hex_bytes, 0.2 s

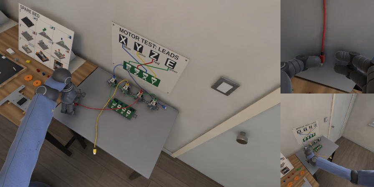R -264 824 414, -1 100 -1, -18 -1 -98, 28, tips 0 -25 157, 15 26 160, -15 26 160. Base. Camera 838, 12 83 54, 99 -15 0

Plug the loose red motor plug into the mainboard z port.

8037D27ED800800800CB58007F3800800800800800800800800800800
